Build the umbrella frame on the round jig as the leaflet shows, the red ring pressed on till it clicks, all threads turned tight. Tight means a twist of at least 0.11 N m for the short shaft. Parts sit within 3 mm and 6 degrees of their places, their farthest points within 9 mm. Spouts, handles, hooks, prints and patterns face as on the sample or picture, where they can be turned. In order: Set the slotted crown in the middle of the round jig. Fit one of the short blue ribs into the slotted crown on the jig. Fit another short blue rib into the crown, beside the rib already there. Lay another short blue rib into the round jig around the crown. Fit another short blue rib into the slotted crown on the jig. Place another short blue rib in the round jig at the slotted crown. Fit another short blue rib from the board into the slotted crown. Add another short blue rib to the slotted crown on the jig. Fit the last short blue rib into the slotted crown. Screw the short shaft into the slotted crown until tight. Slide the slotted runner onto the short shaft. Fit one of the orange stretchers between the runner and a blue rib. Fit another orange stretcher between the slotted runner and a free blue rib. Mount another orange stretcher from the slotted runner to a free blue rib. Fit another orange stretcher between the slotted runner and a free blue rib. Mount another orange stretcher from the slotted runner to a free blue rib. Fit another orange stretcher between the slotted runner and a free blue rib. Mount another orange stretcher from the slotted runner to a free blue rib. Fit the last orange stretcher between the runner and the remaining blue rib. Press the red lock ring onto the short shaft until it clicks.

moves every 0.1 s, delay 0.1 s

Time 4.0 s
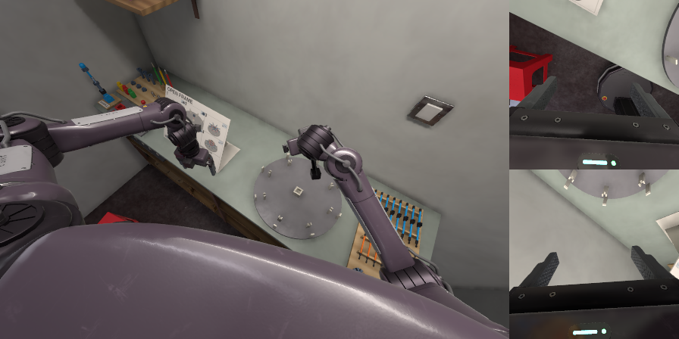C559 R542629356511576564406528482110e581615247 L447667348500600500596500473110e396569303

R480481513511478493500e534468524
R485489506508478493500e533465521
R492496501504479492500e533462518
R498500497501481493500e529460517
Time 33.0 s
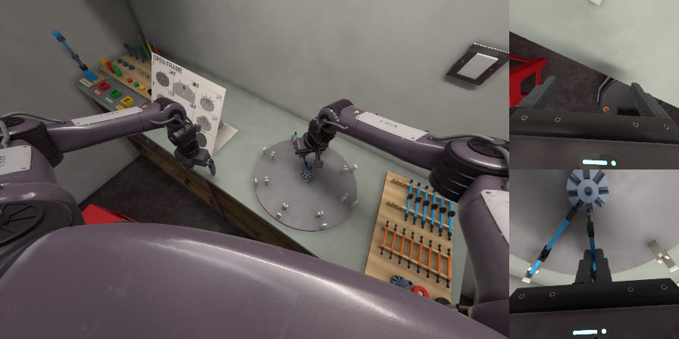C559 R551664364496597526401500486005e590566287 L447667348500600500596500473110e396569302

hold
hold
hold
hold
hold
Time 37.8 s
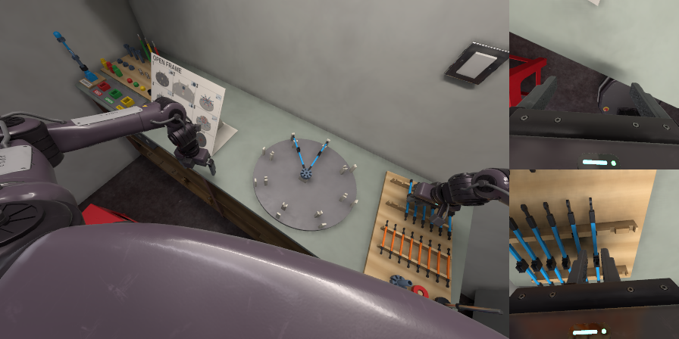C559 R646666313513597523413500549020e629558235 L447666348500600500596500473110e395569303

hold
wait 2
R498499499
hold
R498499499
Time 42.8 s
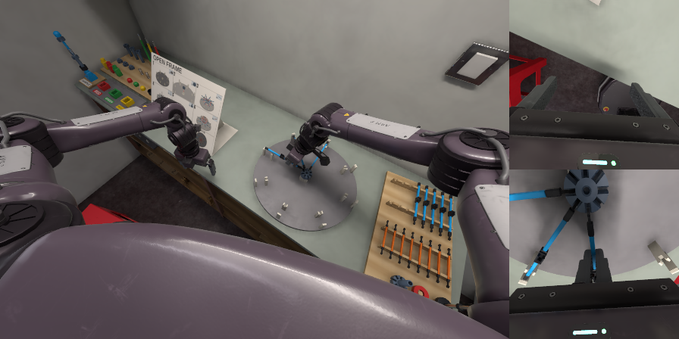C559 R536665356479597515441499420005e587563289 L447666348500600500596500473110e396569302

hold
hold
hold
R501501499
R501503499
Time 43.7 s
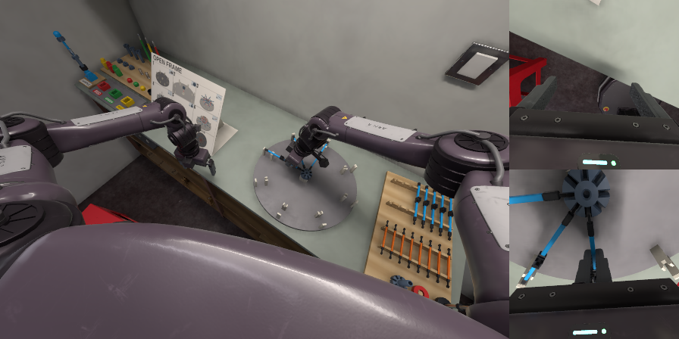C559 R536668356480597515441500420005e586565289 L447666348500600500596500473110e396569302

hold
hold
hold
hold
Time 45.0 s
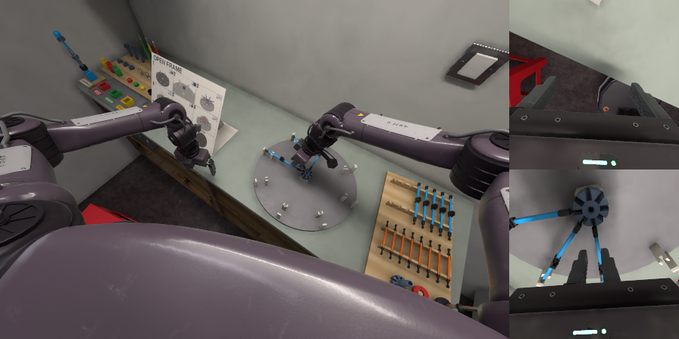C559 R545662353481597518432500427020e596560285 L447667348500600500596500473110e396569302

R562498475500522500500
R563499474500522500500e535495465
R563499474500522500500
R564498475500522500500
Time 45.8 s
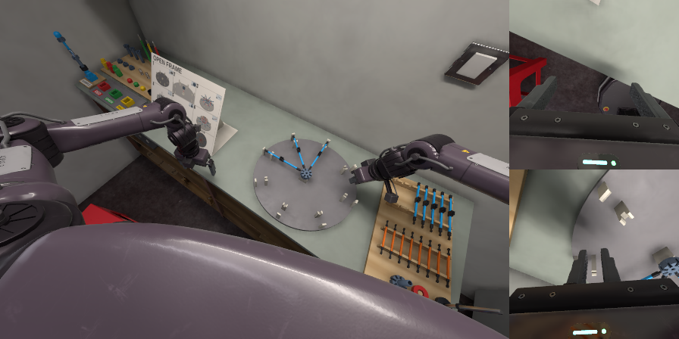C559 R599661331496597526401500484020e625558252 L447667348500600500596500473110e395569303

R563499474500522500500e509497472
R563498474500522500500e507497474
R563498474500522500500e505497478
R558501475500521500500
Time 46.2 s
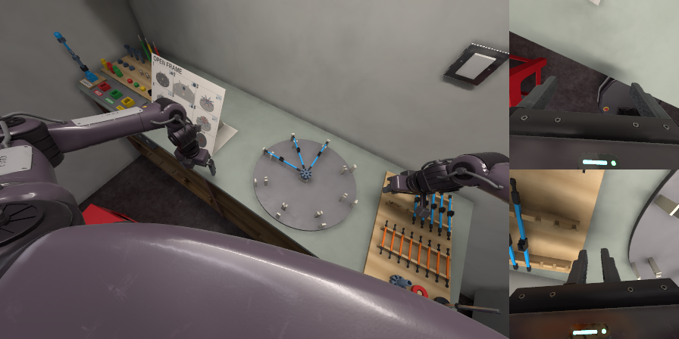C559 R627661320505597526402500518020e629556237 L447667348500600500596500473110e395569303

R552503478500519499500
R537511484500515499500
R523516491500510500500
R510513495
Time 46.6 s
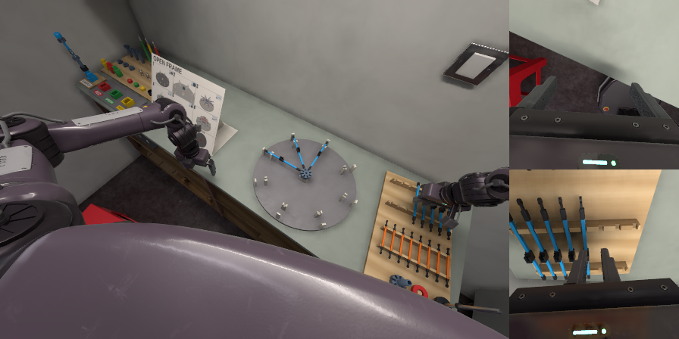C559 R649663311512597523411500545020e630556232 L447667348500600500596500473110e395569303

hold
R499499499501500499500
hold
hold
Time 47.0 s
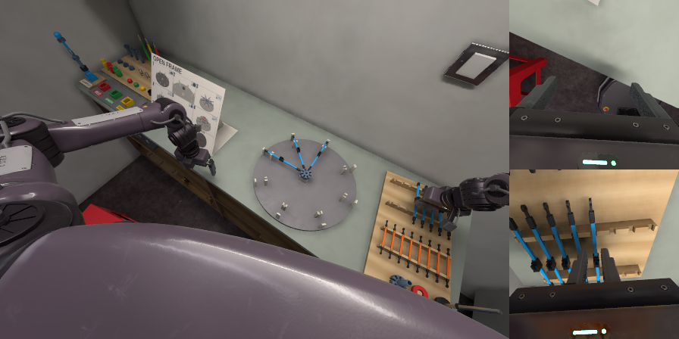C559 R652666310513596523413500549020e630558232 L447667348500600500596500473110e395569303

hold
hold
hold
R498499500
hold
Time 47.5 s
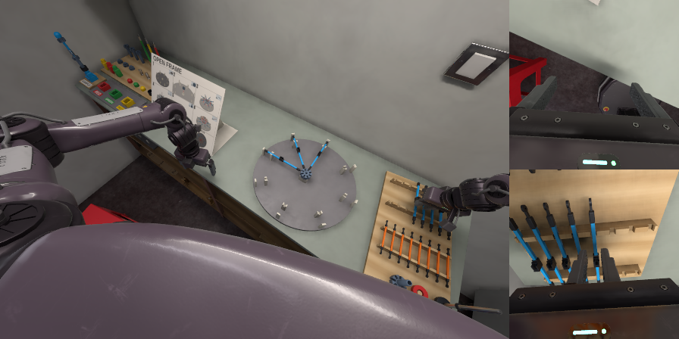C559 R652666310513596523413500549020e630558232 L447667348500600500596500473110e395569303

hold
hold
R499502499
R499506499
R499513499499500500500
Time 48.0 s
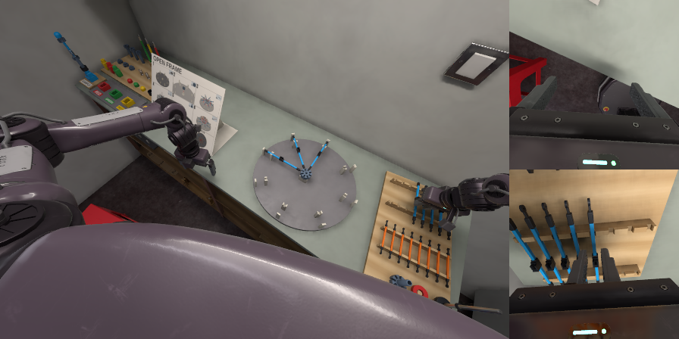C559 R652667310513596523413500549020e630558232 L447667348500600500596500473110e395569303

R499517499
R499514499
R499508498500500500480
hold
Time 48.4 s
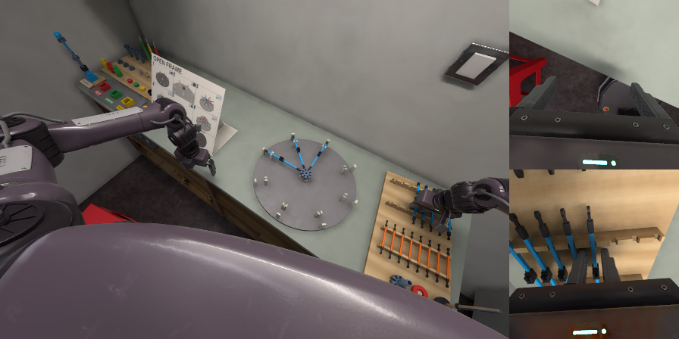C559 R651673310513597522413500549020e629561235 L447667348500600500596500473110e395569303

R499500499
hold
hold
hold
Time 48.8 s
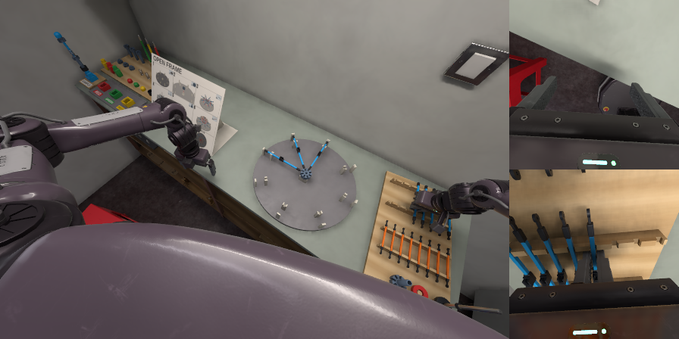C559 R651674310513597522413500549006e629561236 L447667348500600500596500473110e395569303

R499498499
R499492499
R498485500501499500500
R492476502501495500500
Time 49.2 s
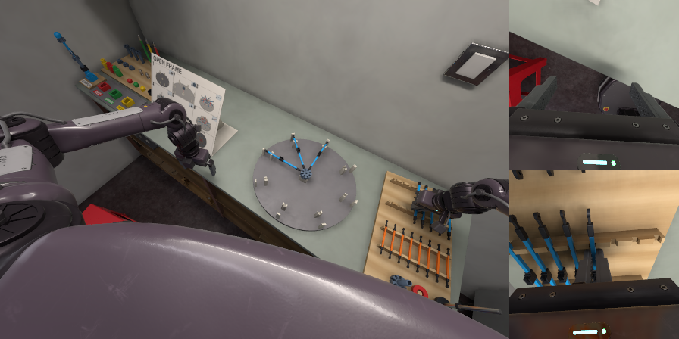C559 R651672310513597522413500549005e629561235 L447667348500600500596500473110e395569303

R482471504500490500500e503487496
R465478509499481500500
R450489513500473500500
R440496516500468500500
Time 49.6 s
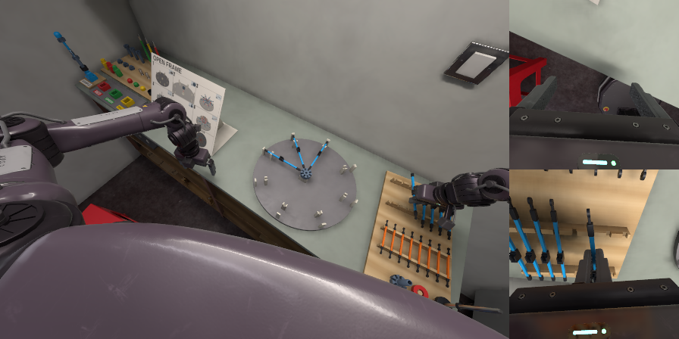C559 R640662313508597525404500528005e630556232 L447666348500600500596500473110e395569303

R434497517500466500500
R432497517500466501500e495498525
R432497516500465501500
R433496516500465500500
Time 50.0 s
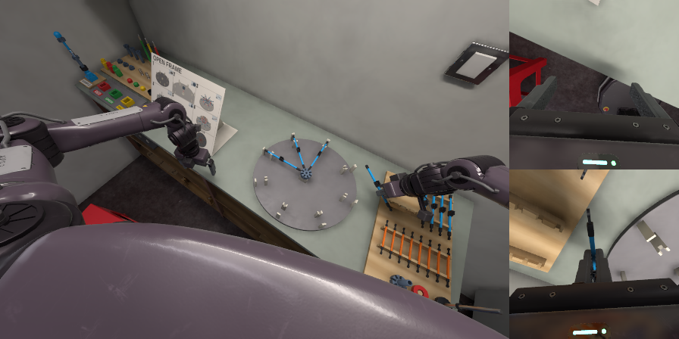C559 R612661321494597525403500477005e629556239 L447666348500600500596500473110e395569303

R433497515500466500500
R433496516500466500500e482500543
R433497516500466500500e477500546
R434497515500466501500e473500546
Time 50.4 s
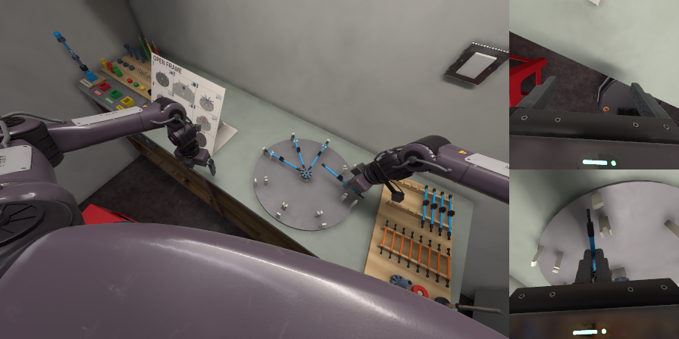C559 R582660329482597518428500431005e624556254 L447666348500600500596500473110e395569303

R434497514500466501500e467500547
R435496515500466500500
R436497514500466500500
R440500513500467500500
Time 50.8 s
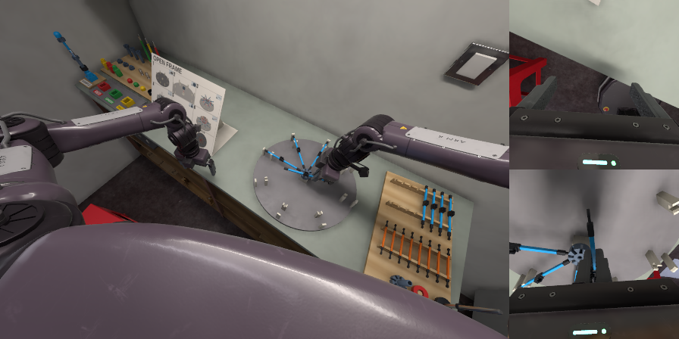C559 R553660336475597506473499404005e610556274 L447667348500600500596500473110e395569303

R448503511501470501500
R463510507501478501500
R479516503501487500500e469507516
R492512500500494500500
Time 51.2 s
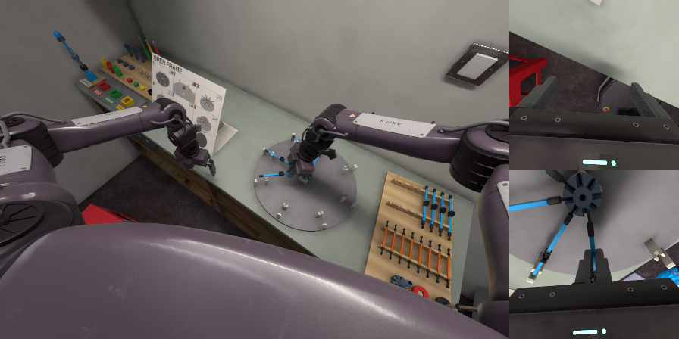C559 R534663340474597496512499401005e591557288 L447667348500600500596500473110e396569302

R498503500
hold
hold
hold
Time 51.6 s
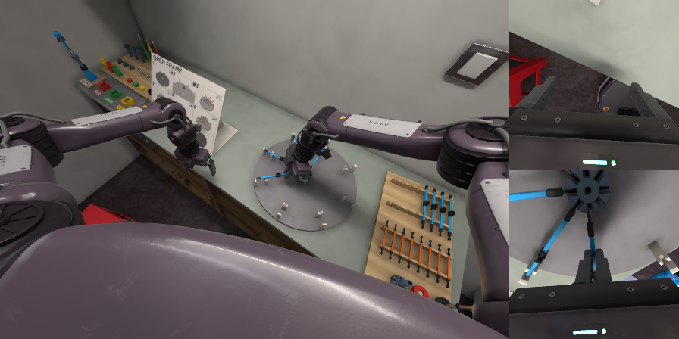C559 R532665341474597495515499401005e587558290 L447666348500600500596500473110e396569302

hold
hold
R503500498
hold
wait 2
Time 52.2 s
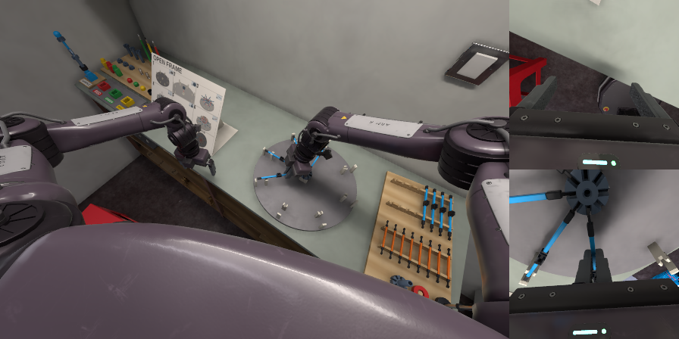C559 R533665340474597495515499401005e587558290 L447667348500600500596500473110e396569302

R500500498501500500500
R500503498
R501507499
R501509499
R500507499
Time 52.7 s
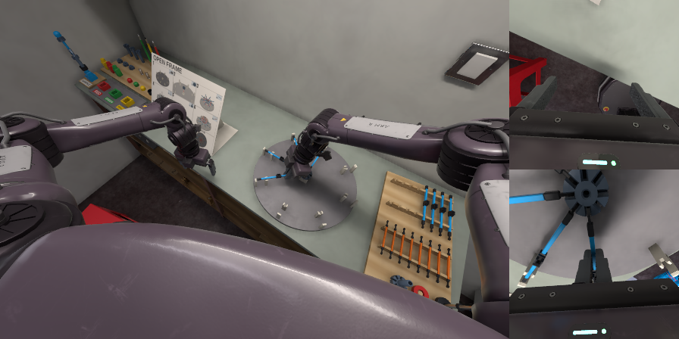C559 R533667340474597496515500401005e587559290 L447667348500600500596500473110e396569302

R501504499501500500515
hold
hold
hold
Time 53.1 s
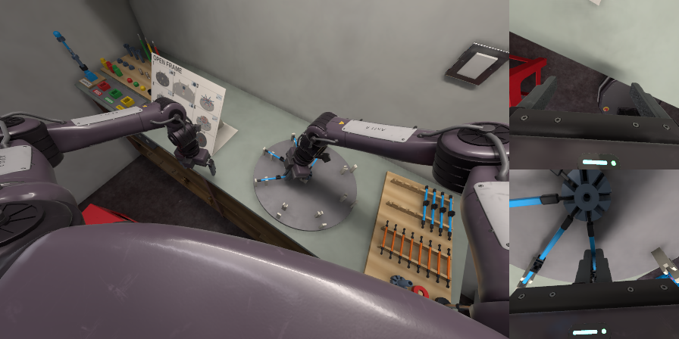C559 R533669340474597497515500401010e587561290 L447667348500600500596500473110e396569302

R501498499
R501493499
R502486498500499499500
R509482496500498499500
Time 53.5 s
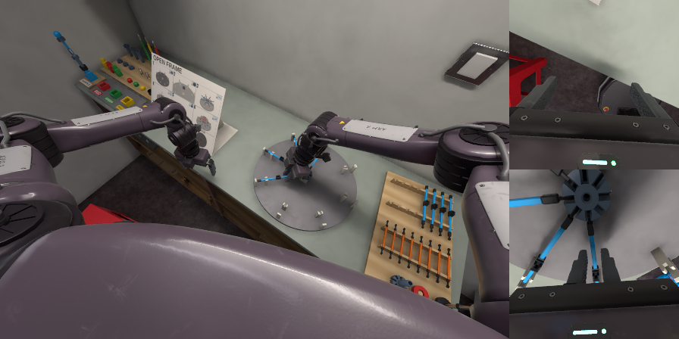C559 R533668340474597497515500401020e587560290 L447667348500600500596500473110e396569302

R518483493500496498500
R536489489501492496500
R551495485501489494500
R561498481502487493500e524483488
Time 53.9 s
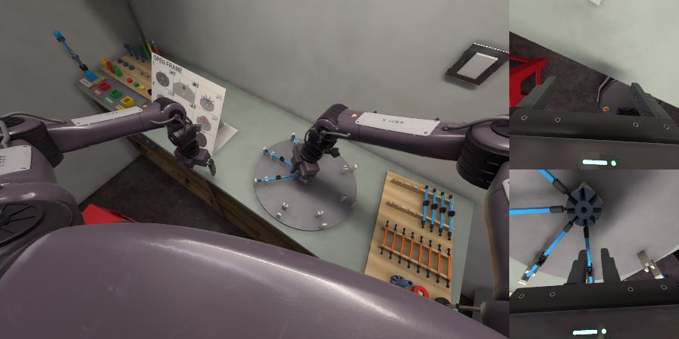C559 R541662338479598496522501402020e593554288 L447667348500600500596500473110e396569302

R565499480502487493500e526485484
R567499480503487493500e530492478
R567499481503487493500e529495476
R567498481503487493500e529498473
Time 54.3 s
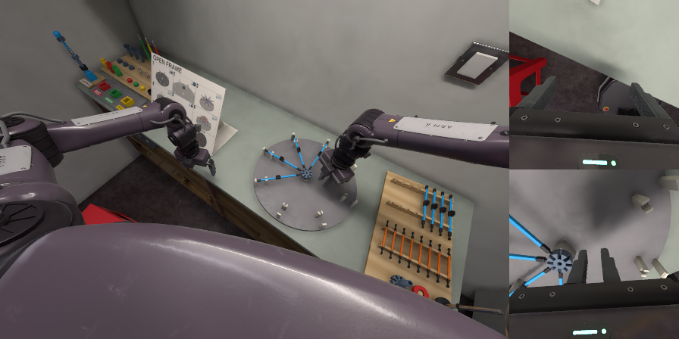C559 R569661330490599496541500409020e606548279 L447666348500600500596500473110e396569302

R566498481504486493500e529504468 Le502501502
R566499481504486493500e528505465 Le502501502
R566499482504487494500e524504464 Le502500502
R566498482505487494500e522505463
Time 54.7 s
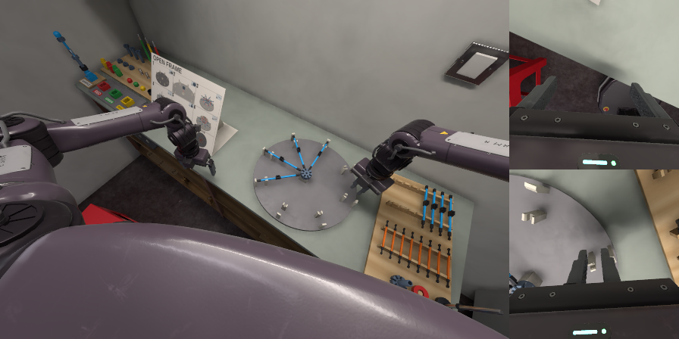C559 R598661322501600501559500419020e619548264 L447666348500600500596500473110e395569303

R566498482505486494500e519505461 Le502500502
R566498482505486494500e515506461
R565498483506487495500
R563498483506487495500
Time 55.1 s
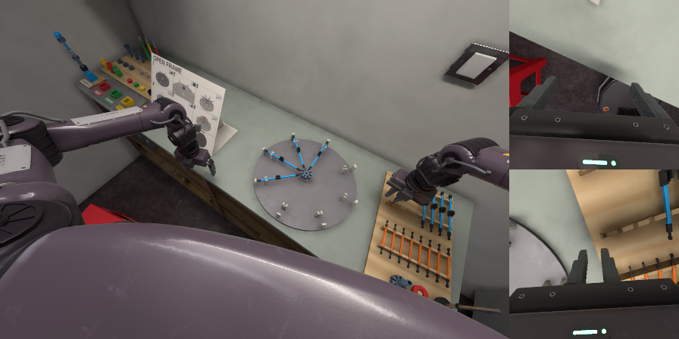C559 R627660314508599509574500432020e627550246 L447667348500600500596500473110e395568303

R559499485506487495500
R548507487505489496500e503509484
R535514490504491497500e501511494
R520514494503495498500
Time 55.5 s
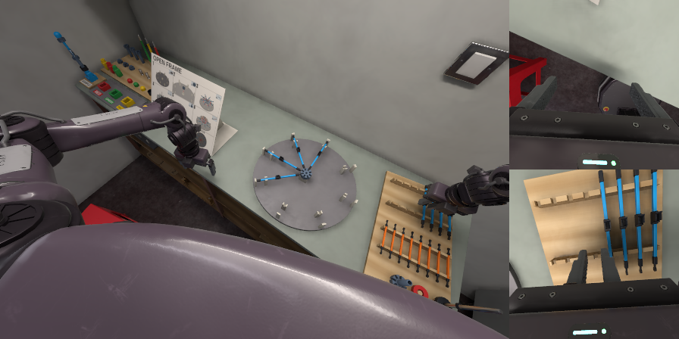C559 R652661308512597519585500447020e630551234 L447666348500600500596500473110e395568303

R507508498502498499500
R500503499
hold
hold
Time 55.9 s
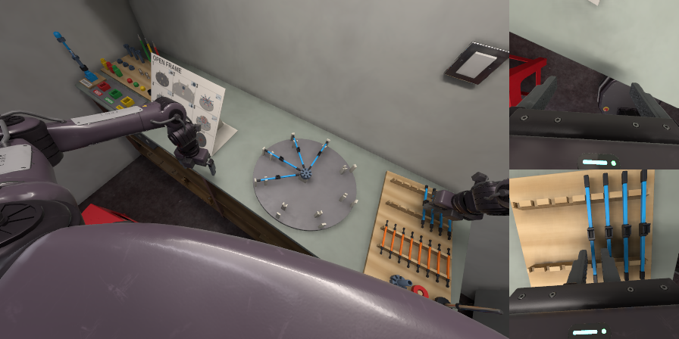C559 R658666306512597522587500451020e630553233 L447666348500600500596500473110e395568303

R499499499
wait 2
R498499500
hold
R498499499
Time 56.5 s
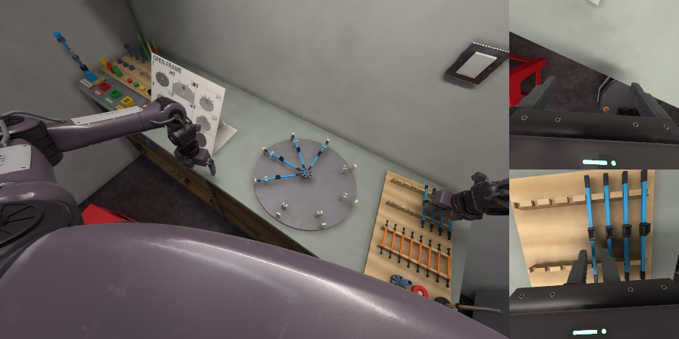C559 R658666307513597522587500451020e630553233 L447666348500600500596500473110e395568303

hold
hold
R499502499
R499506499
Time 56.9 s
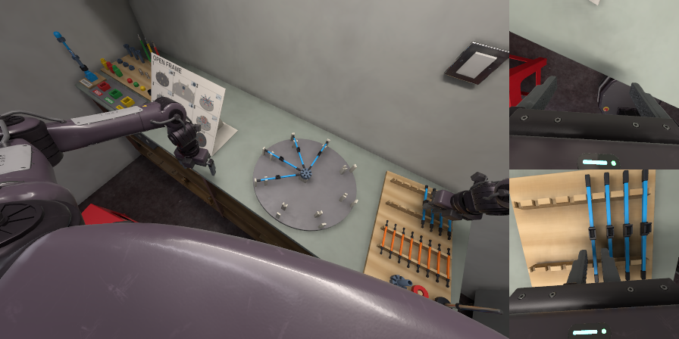C559 R658666307513597522587500451020e630553233 L447666348500600500596500473110e395568303

R499513499
R499517500
R499514499
R499508499501500500480
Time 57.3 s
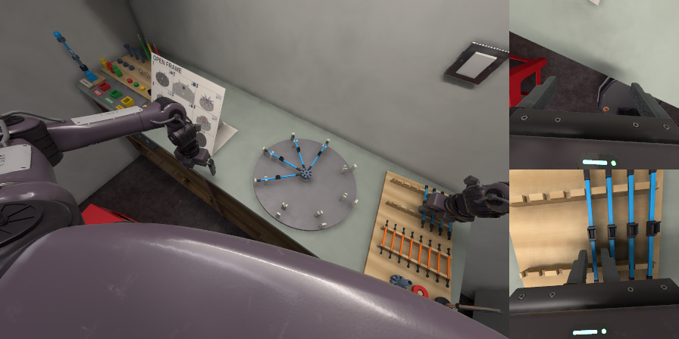C559 R657672307512597522587500451020e629556236 L447666348500600500596500473110e395568303

hold
R499499499500500500500
hold
hold
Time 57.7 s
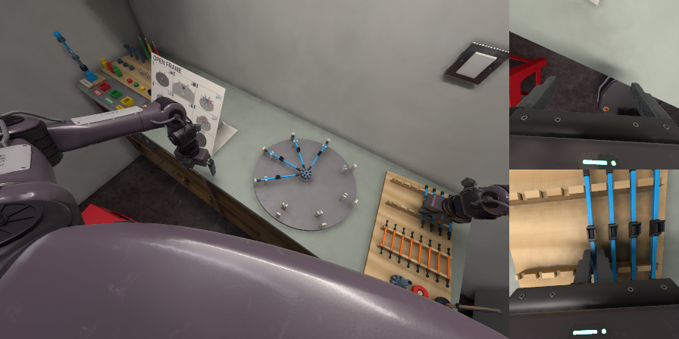C559 R657674306512597522587500451006e629557237 L447666348500600500596500473110e395568303

R500499500
R500498500
R499492499
R498485499
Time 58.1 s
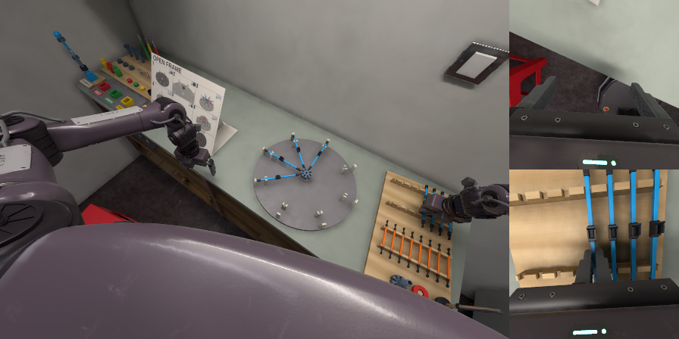C559 R657673306512597522587500451005e629557237 L447666348500600500596500473110e395568303

R493480502500502500500
R484480506500505500500
R470485514500510500500
R456491520500514500500
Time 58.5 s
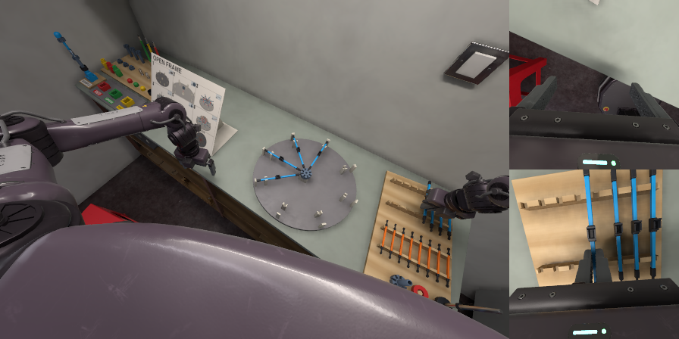C559 R653666309514597522584500446005e630554234 L447666348500600500596500473110e395568303

R446494525500517500500e493501531
R441495527500518500500
R440494528500518500500
R440494527499518500500
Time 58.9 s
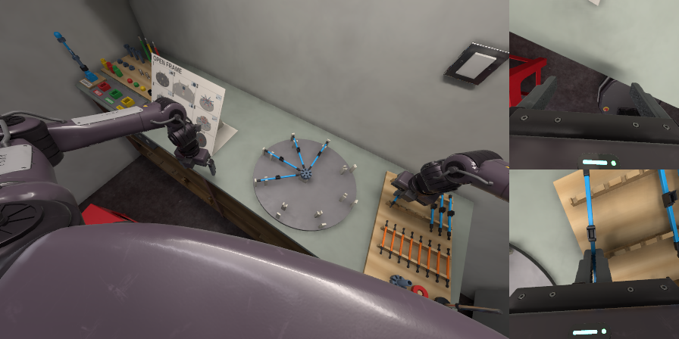C559 R629664320519597518568500427005e628554244 L447667348500600500596500473110e395568303

R440494527499518500500
R440494526500518500500e469508551
R439494527500518500500
R441494527500518500500
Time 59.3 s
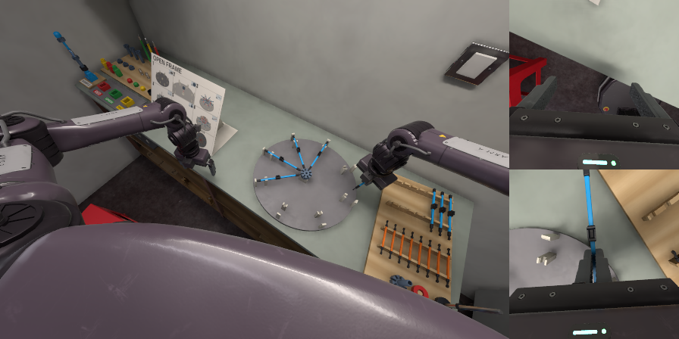C559 R603661333523597511546500411005e618558264 L447667348500600500596500473110e395568303

R443495526500518500500
R447498523500517500500
R458507517501513500500
R472515511501509500500
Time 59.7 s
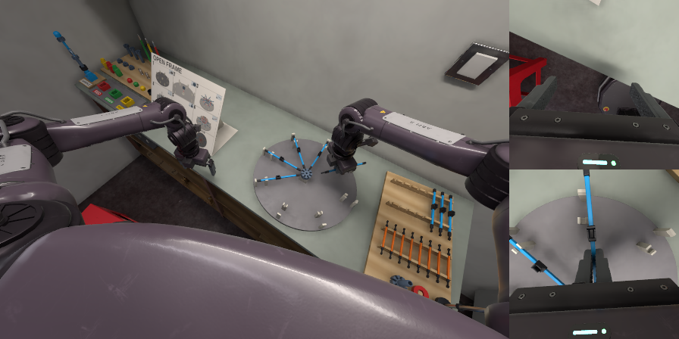C559 R579660344525597505522499402005e600562282 L447667348500600500596500473110e396568302

R487512505501505500500
R496506501
hold
R501500499500500500500
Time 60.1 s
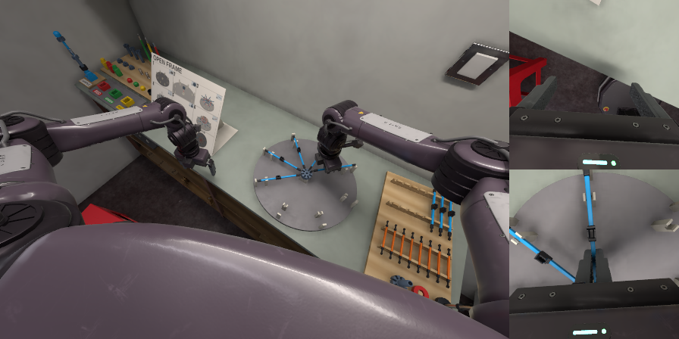C559 R574665346525597504515500401005e591566286 L447667348500600500596500473110e396568303

hold
hold
hold
hold
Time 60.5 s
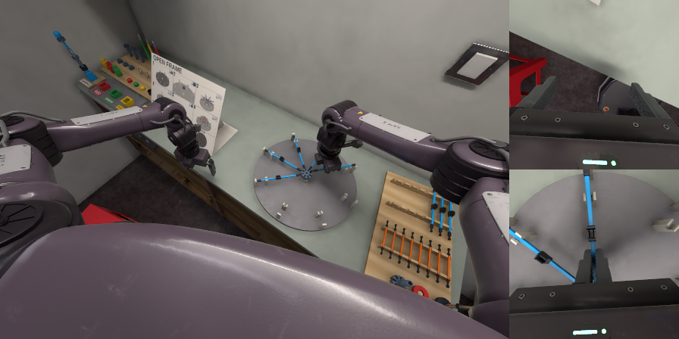C559 R574665347526597504515500401005e590566287 L447667348500600500596500473110e396568303

R502499498
R503499498
hold
hold
hold
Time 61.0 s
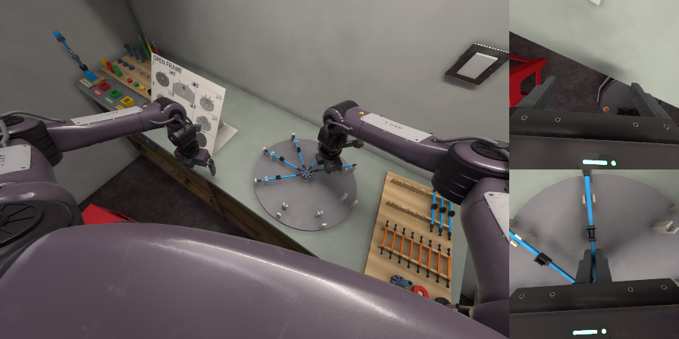C559 R574665347526597504515500401005e591566286 L447667348500600500596500473110e396568303

R499501498
R499503498
R500508498
R500510499
R500509499
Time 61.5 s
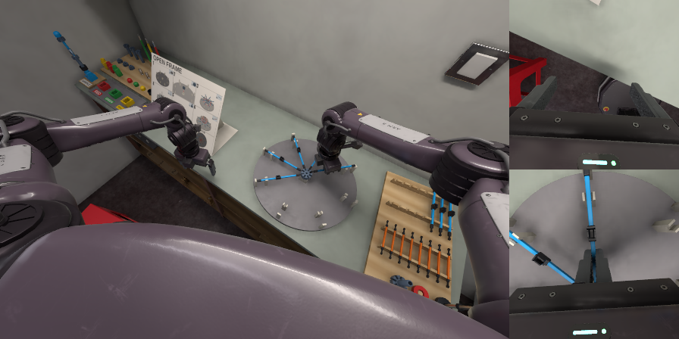C559 R574667346526597504515500401005e590567287 L447667348500600500596500473110e396568303

R501505498500500501515
hold
hold
R500500499
